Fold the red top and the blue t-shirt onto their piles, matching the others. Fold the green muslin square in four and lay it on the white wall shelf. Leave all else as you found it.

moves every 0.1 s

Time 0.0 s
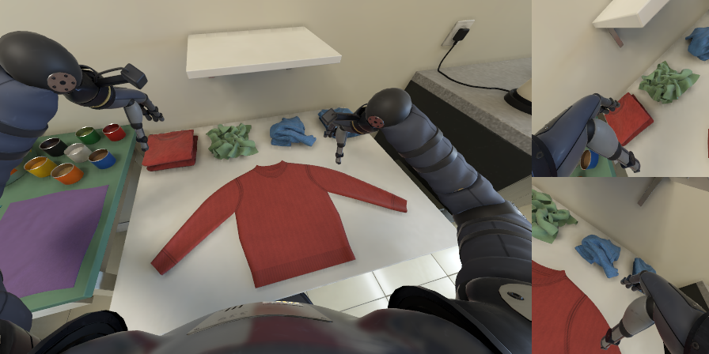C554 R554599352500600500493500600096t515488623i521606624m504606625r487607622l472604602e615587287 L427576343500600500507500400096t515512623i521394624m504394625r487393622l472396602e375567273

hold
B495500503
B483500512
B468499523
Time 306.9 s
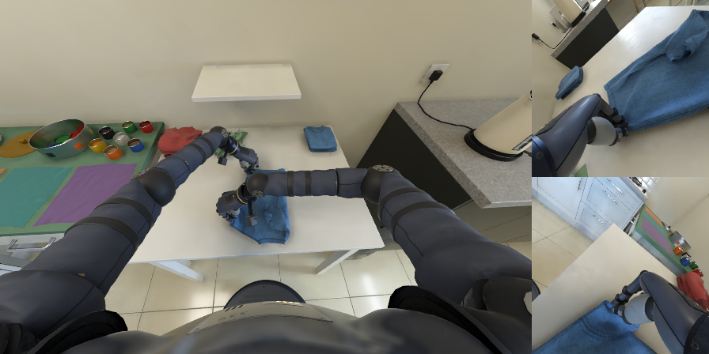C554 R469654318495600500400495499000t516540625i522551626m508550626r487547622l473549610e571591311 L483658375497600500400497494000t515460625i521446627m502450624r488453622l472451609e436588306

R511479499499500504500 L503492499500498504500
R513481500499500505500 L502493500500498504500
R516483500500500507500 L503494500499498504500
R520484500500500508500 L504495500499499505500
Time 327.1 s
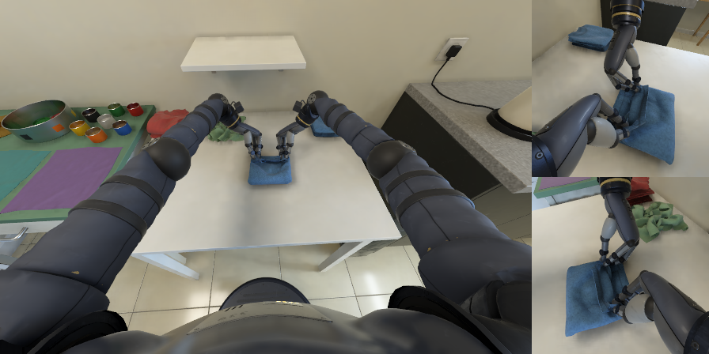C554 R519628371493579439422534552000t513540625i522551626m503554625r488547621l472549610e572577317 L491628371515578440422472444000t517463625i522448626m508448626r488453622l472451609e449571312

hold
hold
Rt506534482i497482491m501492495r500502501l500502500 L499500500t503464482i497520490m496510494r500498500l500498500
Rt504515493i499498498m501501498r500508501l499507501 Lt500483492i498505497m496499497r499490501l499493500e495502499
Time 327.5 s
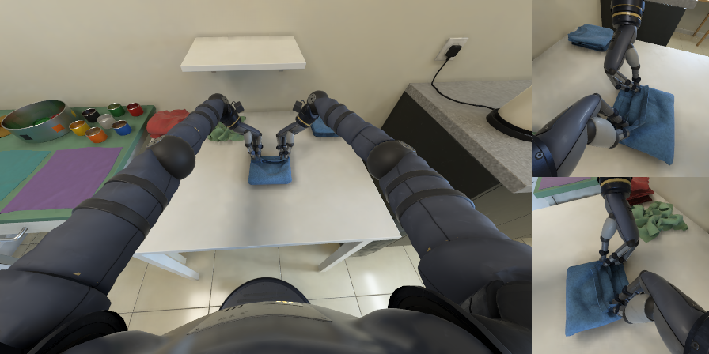C554 R519628371493579439422534552000t513541625i522551626m503554625r488547622l472550610e572577317 L491628371516578439422472444000t517463625i522448626m507448626r488453622l472450609e452569312

R500500500t502493499i499511500m501510500r499521502l500516500 Lt499504498i499490499m498489499r500484501l499482501
Rt501486500i499515499m501512500r500515500l500520500 Lt499511499i500486500m500485500r500481501l500486500
Rt502482501i499515499m500511501r501508499l501513499 Lt499514500i500484499m500486500r501489499
Rt500488501i499509500r501504499 Li500491500m499493501r500494499l501494499
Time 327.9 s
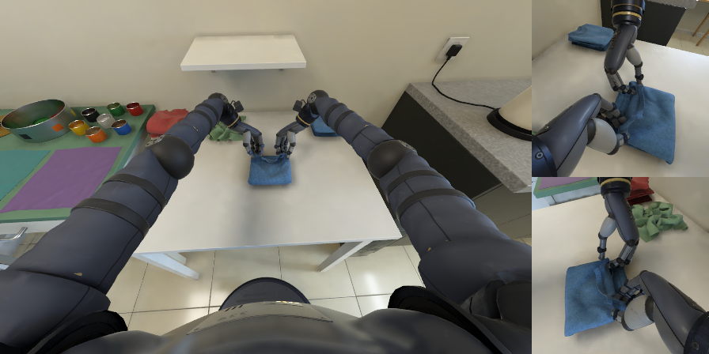C554 R519628371493579439422534552020t515530624i521565625m504566625r487564622l472569610e572577317 L491627371516578439422472444021t515470624i521435626m504434625r488434622l472435610e451569312

Rt500496500i500502500m500501500 L500500499t500504500i500498499m500498500
Li500501500m500501500
Rt500501500 Lt500499501m500501500
R500501500 L500501500
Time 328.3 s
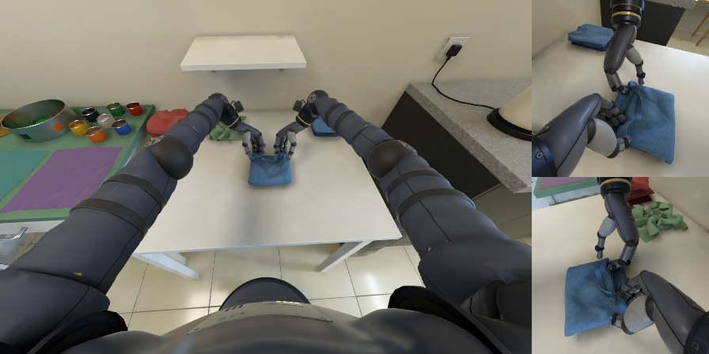C554 R519628371494579439422534552026t515526624i521567625m504567625r488567622l472569609e572577317 L491627371516578439422472444027t515474624i521433625m504433625r487433622l472431609e451570312

Le506498500
R500501500
R500501500 L500500500
L499501500
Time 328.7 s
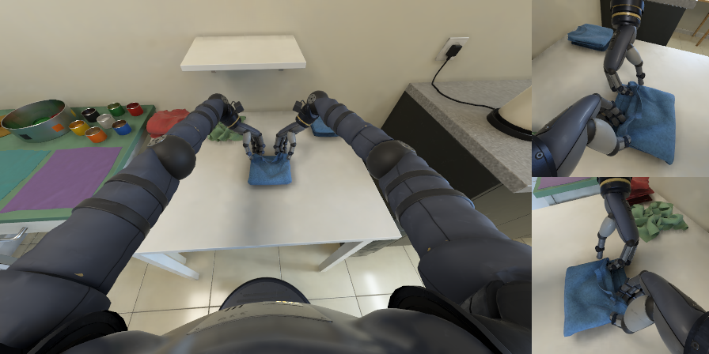C554 R519628371493579439422534552026t515526624i521567625m504567625r488567622l472569609e572577317 L491628371516578439422472444026t515473625i521433625m504433625r487433622l472430609e452569312

R500501500
R500501500 L500501500
R500501499 L500501499
R500501499
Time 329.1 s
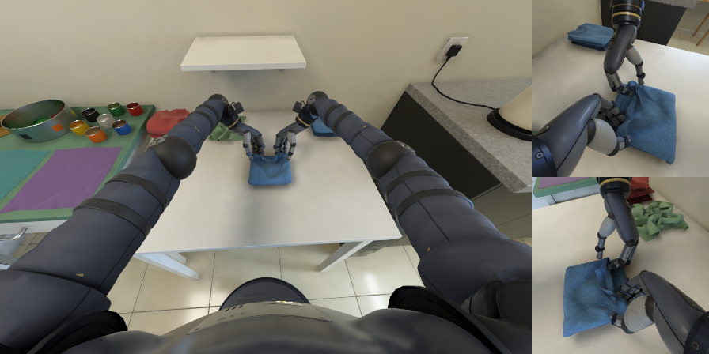C554 R519629371493579439422534552026t515526624i521567625m504567625r488567622l472569609e572577317 L491628371516578439422472444026t515473625i521433625m504433625r487433622l472430609e452569312

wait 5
R500499500
hold
hold
Rt500499500i500501500m500501500r500502500l500502500 L500500501501500500500r500499500e494501500
R501498501502500500500t500494500i500506500m500506500r500507500l500506500 L498498503503500500500t500506500i500494500m500494500r500494500l500494500e480505500
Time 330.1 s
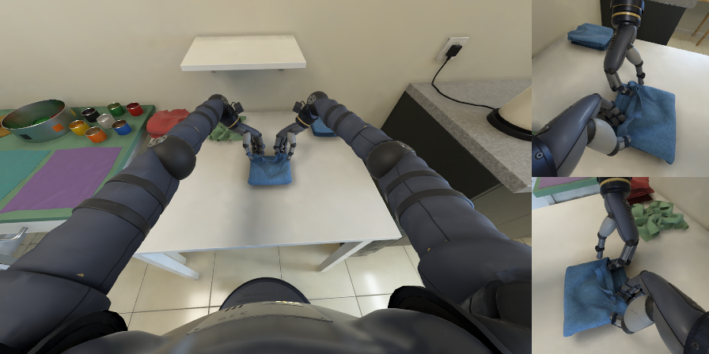C554 R519629371494579439422534552026t515526624i521567625m504567625r488567622l472569609e572577317 L491628371516578439422472444026t515473625i521433625m504433625r487433622l472430609e451570312

R503496503505500500500 L496497503505500500500
R506493504510500500500e521498497 L494494504509500501500
R508491505513500501500e528497494 L493492505512500501500
R510490505515501502500 L491490505515499500500
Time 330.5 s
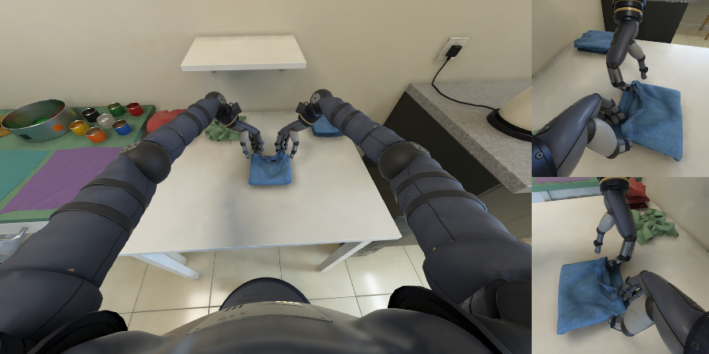C554 R521627373493586449422527556037t515521624i521573625m504573625r488574622l472575609e580576315 L489627373514585450422478441037t515479625i521427625m504427625r487427622l472425609e435573311

R511490505515501503500 L489491505516499499500
R512491505516501503500 L488491504516499498500
R513491504516501503500 L488491504515499498500
R514492503516501503500 L487492503515499499500e468501488
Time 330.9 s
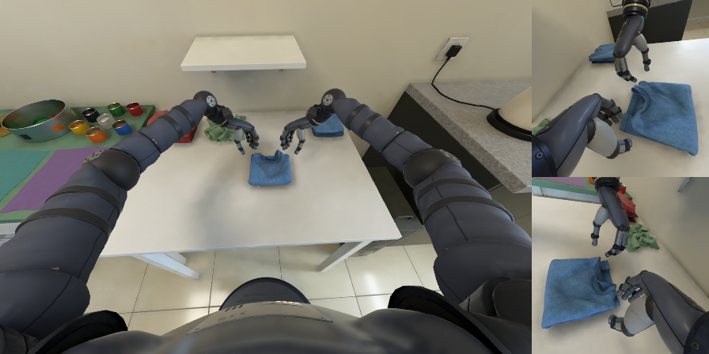C554 R526623376489595471422510562037t515521624i521573625m504573625r488574622l472575609e593577309 L484623376516594471423494437038t515479625i521427625m504427625r487427622l472425609e419575307

R513493502516500504500 L487493502516499499500e469500488
R512494500515500505500 L488493499516500497500
R512495497515499505500 L488494497515501496500
R512495495515499505500 L488495495515501496500
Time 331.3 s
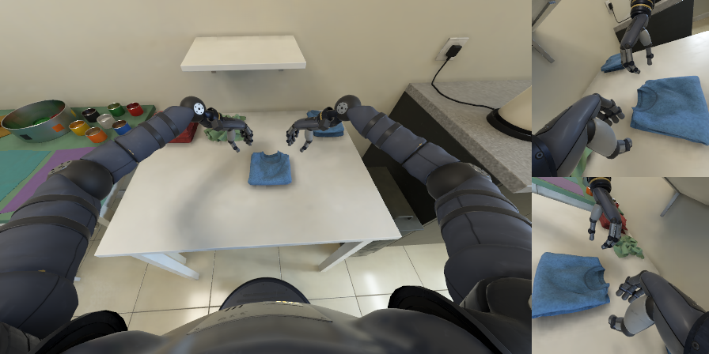C554 R531621377484598491422493562038t515521624i521573625m504573625r488574622l472575609e604580302 L479621377519598491423509437038t515479625i521427625m504427625r487427622l472425609e406576300

R511496493514499506500 L489496493515501496500
R511496491514498506500 L490497491514502495500
R510497491513498506500 L491497491513502495500
R507499492509499505500 L493498492510501497500
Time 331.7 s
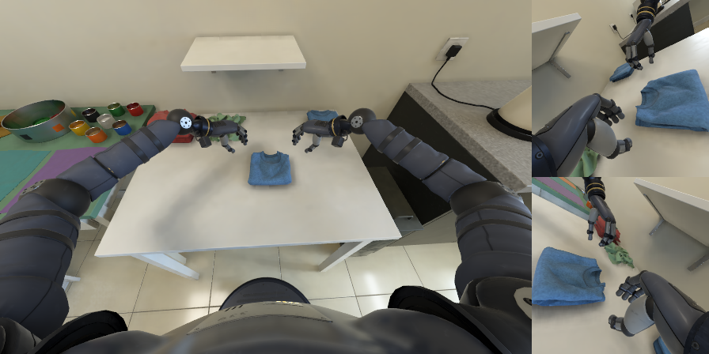C554 R535619375476596512422473557038t515521624i521573625m504573625r488574622l472575609e613583292 L475619375525596512423527442038t515479625i521427625m504427625r487427622l472425609e395581292

R504500495506499503500 L496499495506501498500
R502500498 L498500498503501499500
R501500499501500500500
hold
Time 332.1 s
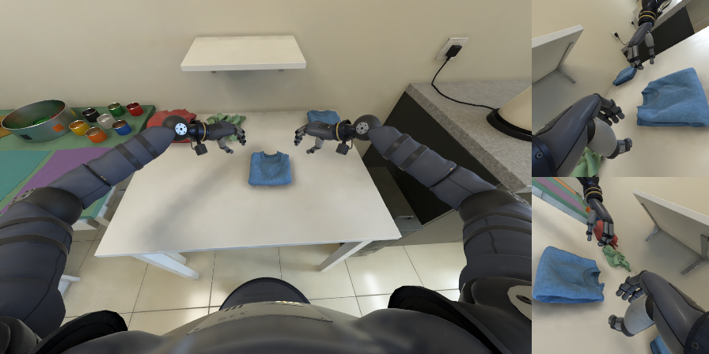C554 R537618374472594519423466553038t515521624i521573625m504573625r488574622l472575609e616583289 L473618373528594520423534446038t515479625i521427625m504427625r487427622l472425609e393582289

hold
R497500498500499500500t500496500i500504500m500504500r500504499l500505500 L504501497t500503500i500497500m500497500r500497500l500497500
R492501495500498500500t500495500i500505500m500505500r500505499l500506500 L508502494500501500500t500505500i500495500m500495500r500495500l500495500
R487504491500497500500 L512503491500503500500r500495500
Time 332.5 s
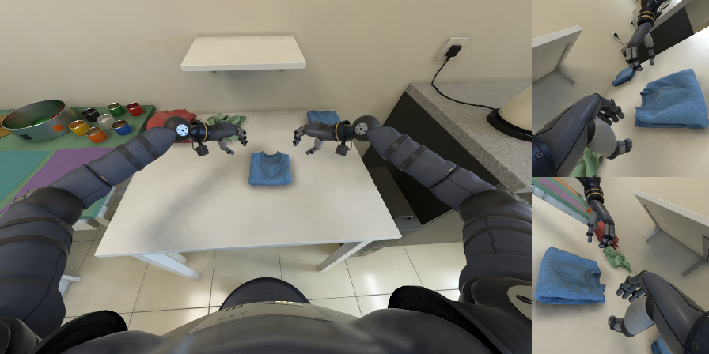C554 R535619372472594519422466552043t515518624i521576625m504576625r488577621l472579609e615584289 L475619372528594520423534447042t515481625i521424625m504425625r487424622l472422609e393582289

R484506488500496500500 L515505489500504500500
R484507488500496500500 L517508488500504500500
R484508489500496500500e497502502 L516509489500504500500
R485510491500496500500 L514510491500505500500
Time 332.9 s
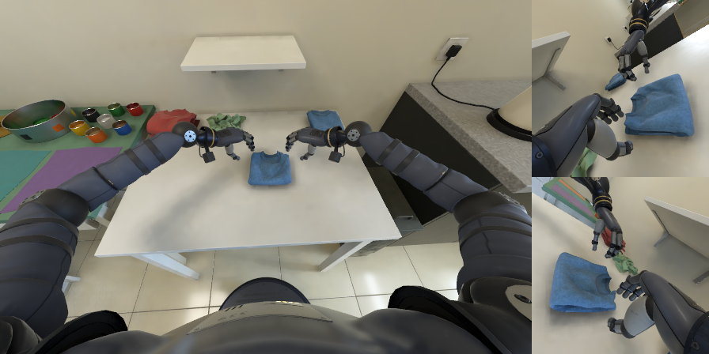C554 R529622367471594517419466548047t515516624i521578625m504578625r488579621l472581609e614585289 L481622367529594518420534451047t514484625i521422625m504422625r487421622l472420609e395584289

R487510493500496500500 L512510493500505500500
R489512495500497501500 L511512494
R490514496500498501500 L510513495500502500500e505504502
R490516496 L509516496e505505502
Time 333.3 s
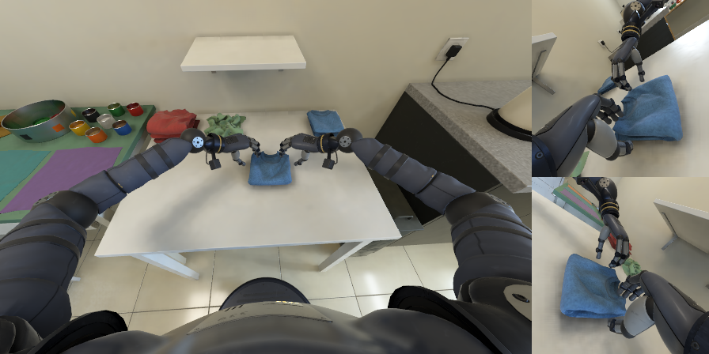C554 R524626365470594516417466544047t515516624i521578625m504578625r488579621l472581609e612588290 L486626365530594517417534455047t514484625i521422625m504422625r487421622l472420609e397587290

R492517497 L508517498
R495515498 L506515499
R497510499 L504510499
R498505500 L501506499
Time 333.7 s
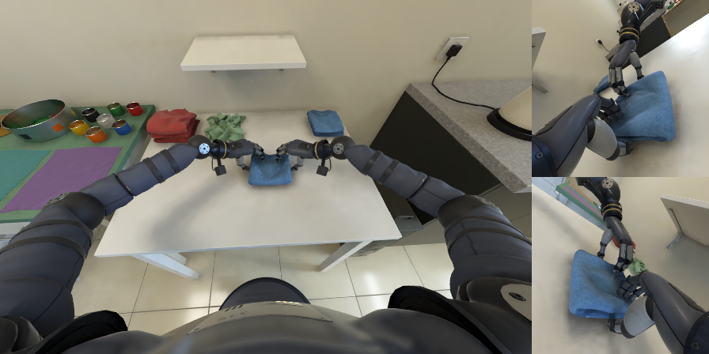C554 R521633364469594516417465544047t515516624i521578625m504578625r488579621l472581609e610591290 L489633364530594517417534456047t514484625i521422625m504422625r487421622l472420609e399589290

L500502500
Lt501501500
Rt501499500
Rt501505500i500496500m500496500r500496500l500496500 Lt501494500i500504500m500505500r500504500l501504500
R499503500t500506500i500495500m500495500l500495500 L501502500t500495500i500505500r500505500l501505500
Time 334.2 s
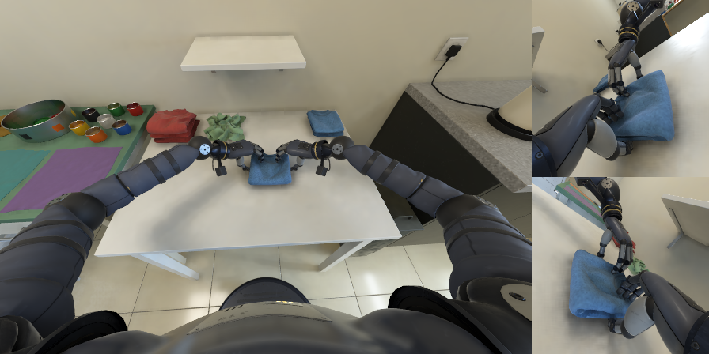C554 R521633364470594516417466544047t515516624i521577625m504577625r488578621l472580609e610591290 L489633364530594517417534456046t515483625i521422625m504423625r487422622l472420609e400589290

R498503501t500505500m500495500r500496500 L502502501t500495500m500505500r500505500l500505500
R498503502t500504500i500495500m500495500r500496500l500495500 L503502502t500495500i500504500m500505500r500505500l500505500
R498503502t500503500i500496500m500495500r500496500l500495500 L503502502i500504500m500505500r500505500l500505500
R497503501t500503500i500496500m500495500r500496500l500495500 L503502502t500496500i500504500m500505500r500505500l500505500
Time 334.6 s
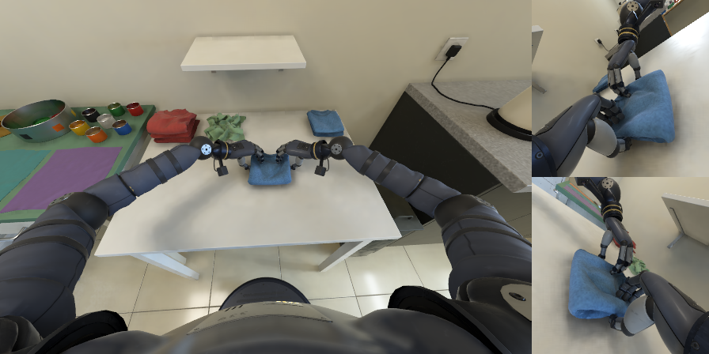C554 R520633365470594516417466544033t515523624i521571625m504571625r488573621l472573609e609592291 L490633365530594517417534456032t515476625i521428625m504430625r487429622l473427609e401590291

R497503501t500503500i500496500m500495500r500496500l501495500 L503502502t500496500i500504500m500505500r500505500l500505500
R497503502t500503500i500496500m500495500r500496500l501495500 L502502502t500496500i500504500m500505500r500505500l500505500
R497503502i500496500m500495500r500496500l500495500 L502502501t500495500i500504500m500505500r500505500l500505500
R497503501t500503500i500496500m500495500r500496500l500495500 L502502502t500495500i500504500m500506500r500505500l500505500
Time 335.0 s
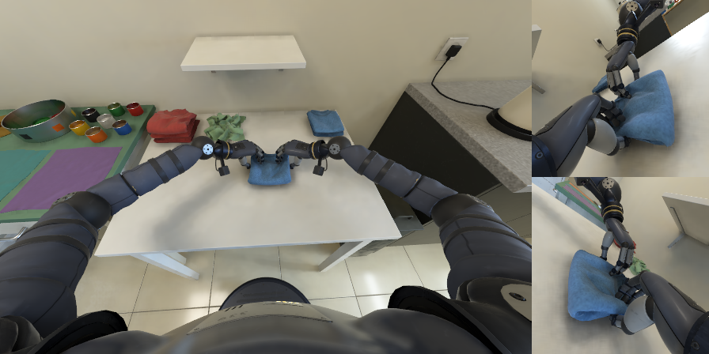C554 R519634365470594516417466544024t515526624i521566625m504565625r488568621l473567609e608592291 L491634365530594517417534456022t515472625i521433625m504436626r487435622l472433609e401590291

R497503501i500495500m500495500r500496500l500495500 L503502502t500495500i500504500m500506500r500505500l500505500
R497504502t500502501i500495500m500495500r500496500l500495500 L503502502t500496500i500504500m500506500r500505500l500505500
R497504502t500502501i500495500m500495500r500496500l500495500 L503502501t500495500i500504500m500506500r500505500l500505500
R498504501t500502501i500495500m500495500r500496500l500495500 L503503502t500495500i500505500m500506499r500505500l500505500
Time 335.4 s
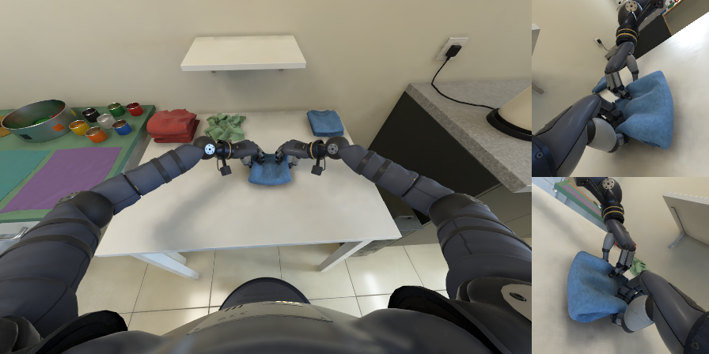C554 R518634366469594516417465544015t515530624i521561625m504559625r488563621l472561609e607592292 L492634366530594517417534456012t515467625i521438625m504442626r487441622l472440609e403590292

R497505501t500504500i500495500m500495500r500496500l500494500 L503503502t500495500i500505500m500507499r500505500l500505500
R497505502t500505500i500495500m500494500r500496500l500494500 L502503502t500494500i500505500m500507499r500505500l500505500
R497505502t500505500i500494500m500494500r500496500l500494500 L501504502t500494499i500505500m500507499r500505500l500505500
R498505501t500504500i500494499m500494499r500496500l500494500 L501504501499500500500t500492499i500505500m501502499r500506500l500506500
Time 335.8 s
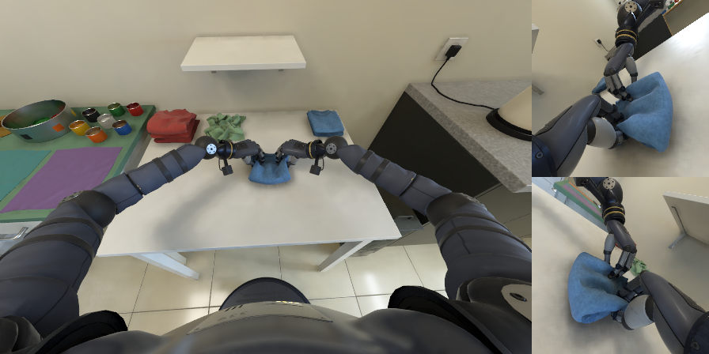C553 R517634367469594516417465544007t515533625i521556626m504554626r488558621l472554609e606593293 L493634366530594517417534456004t515464625i521443626m503446627r487447622l472446609e404591293

Rt500506500i500493499m500493499r500496500l500495500 L500504501t500494499i500506500r500506500l501505500
Rt500502500i500493499m500496499r500496500 Lt501496499i500507499
R499506501499499499500m500498498r500496500 Li500508498m500502499
Rt501512497i499493498m500495498r500492500 Lt501489497m500503499
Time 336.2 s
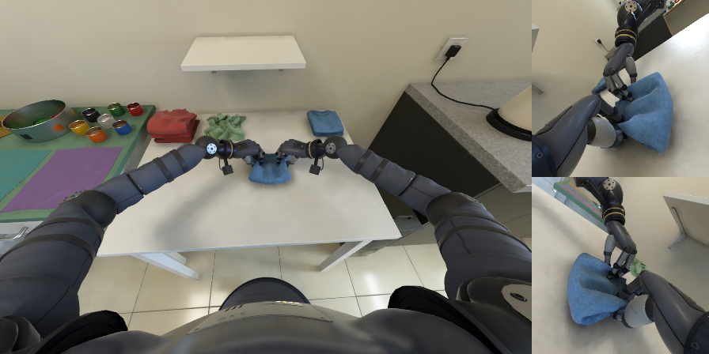C553 R516634367469594516417465543005t515532626i522553626m504552627r488554621l472549610e606593293 L493634367530594517417534456003t515463626i522446626m504446626r487452622l473451609e404591293

Rt502527491i498487495m501491496 Lt503474490i498513494m500507496
Rt504539482i497480490m501488494 Lt505462481i497520490m501510494
Rt505542479i497477489m501486493 Lt506459478i498523489m501512494
Li498523489
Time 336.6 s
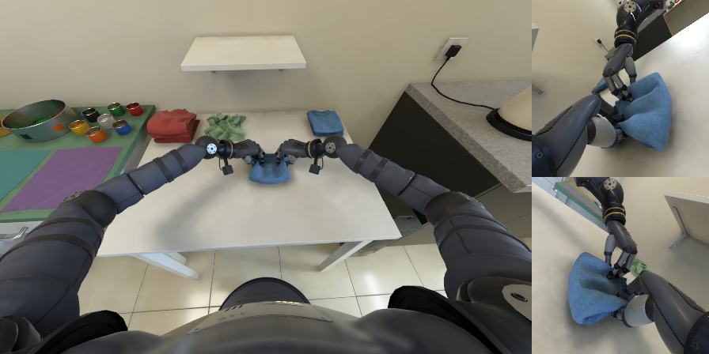C553 R516634367470594516417466543002t515535625i522552626m504551626r488548622l472549609e606593293 L493634367530594516417534456000t515461625i522446626m505446625r487452622l473451609e404591293

hold
hold
R501495499502500500500 L499493500502500500500
R502485499504500500500 L498483500505500500500
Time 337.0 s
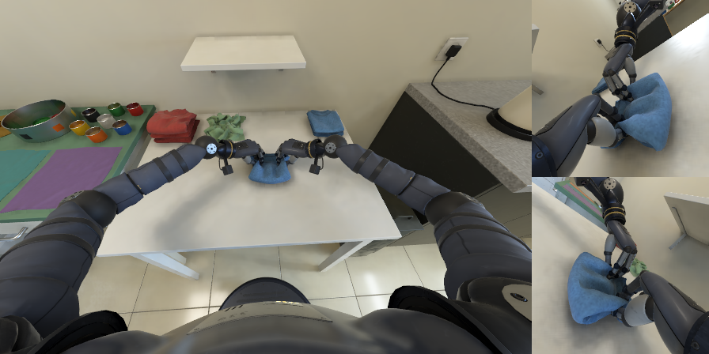C554 R516633367470594517417465543002t516535625i522552626m508552627r488549622l472549609e606592293 L493633366530594517417535456000t515460625i521446626m505446626r487452622l473451609e403590292

R502478499506500501500 L498477501506500501500i498524489
R501475499506500501500 L499475500506500501500
R502474500506500500500e509488499 L499474499507500500500
R502476500506500500500 L499476500506500500500
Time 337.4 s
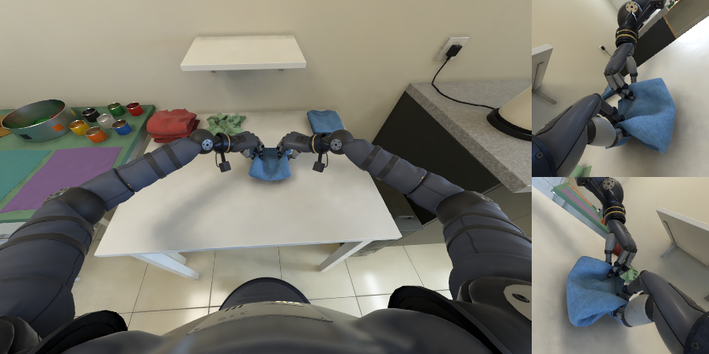C554 R517623367469592525417461540002t516535625i522553626m508552627r488548622l472549609e610589292 L493623366529592526417538460000t515460625i521446627m505446626r487452622l473451609e400587292

R502486500 L499486500503500500500
L500495500
R499499500 L499500500
R499500500
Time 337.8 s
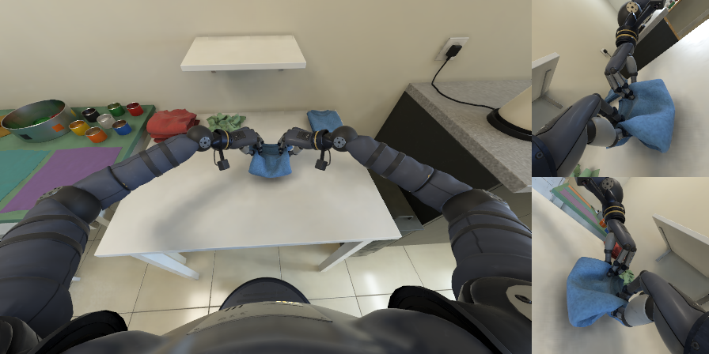C554 R517620367469591528417460539002t516535625i522553626m508552627r488548622l472549609e611587291 L493619366529591529417539461000t515460625i521446627m505446626r487452622l473451609e399585292

L499500500
hold
hold
hold
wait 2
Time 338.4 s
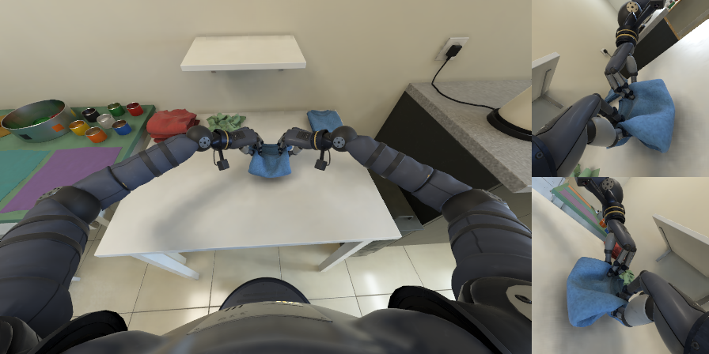C554 R517620367469591528417460538002t516535625i522553626m508552627r488548622l472549609e611587291 L492620367529591529417539461000t515460625i521446627m505446626r487452622l473451609e399586292

R501495500502500500500 L501495500502500500500e498495501
R503489500503500500500 L503489500503500500500
R506482499505500501500 L505483499505500501500
R509478499506500501500 L508479498506500501500
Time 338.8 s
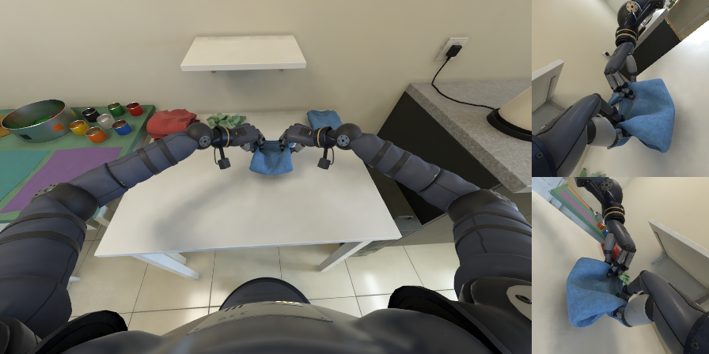C554 R519614367468589533417457536002t516535625i522553626m508552627r488548622l472549609e613586290 L494614367529590534417541463000t515460625i521446627m505446626r487452622l473451609e398583292

R512478499507500500500 L510477499507499500500
R514480500507499500500t504540479 L513480500507499500500
R516483501505498500500 L515483500505498500500
R518486502504497500500 L516485500504497500500
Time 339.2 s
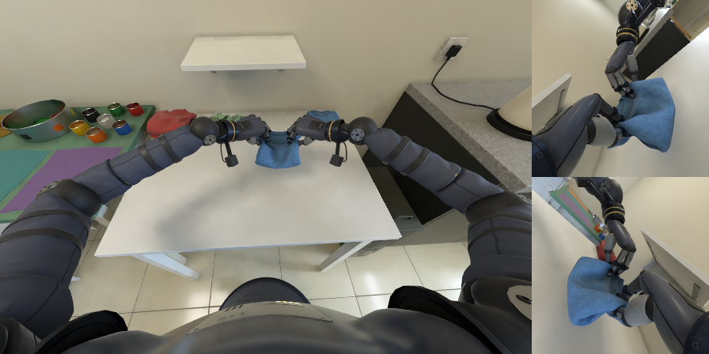C554 R524607367468586540417454532002t516536625i522553626m508552627r488548622l472549609e617583287 L499607367528587541417543465000t515460625i521445627m505446626r487452622l473451609e400583294

R520486502503496500500 L519486500503497500500
R522488502503496500500 L521488500503496500500
R525488503503497500500 L524488500503496500500
R526490503503497500500 L526490499503497500500
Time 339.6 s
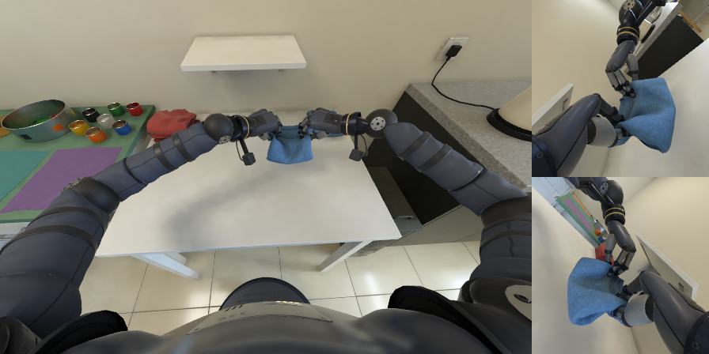C554 R535600368466584543415453524002t517536625i522553626m508552627r488548622l472549609e621580283 L509600367525584547419545462000t515460625i521445627m505446626r487452622l473451609e407585298

R529491504503497500500 L528490499504497500500
R530493504502496500500 L530492499504496500500
R530494504502496500500 L531494500503496500500
R529497504503497500500e506496493 L529497500502497500500
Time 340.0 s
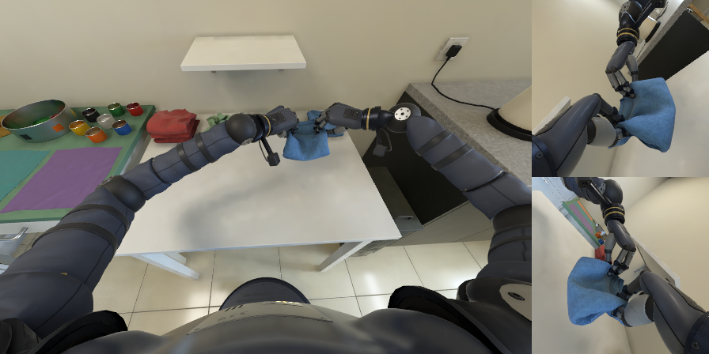C554 R548597370463582544414452518002t517536625i522553626m508552627r488548622l472549609e624580279 L522597367523582552421547460000t515460625i521445627m505446626r487452622l473451609e419589301

R523498504 L523498500502498500500
R516499502501499499500 L516499499502499499500
R508500501 L507499499
R502500500
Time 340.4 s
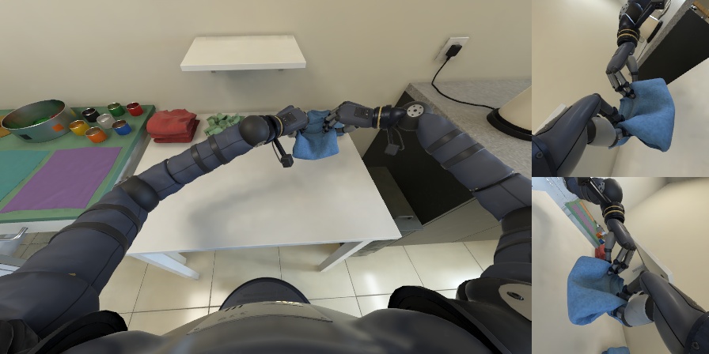C554 R554597371463581545414452516002t517536625i522553626m508552627r488548622l472549609e625579278 L528597367523581554422548460000t515460625i521445627m505446626r487452622l473451609e426591302

hold
L500500500
hold
B502500494
B505500482
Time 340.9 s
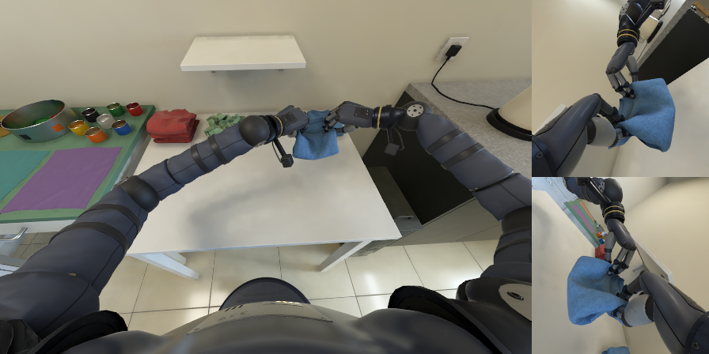C554 R554597371463581545414452516002t517536625i522553626m508552627r488548622l472549609e625579278 L528597367523581554422549460000t515460625i521445627m505446626r487452622l473451609e426591303

R501500500 L501500500 B510500466
B515499452
B519499440
R502501500 B521499433
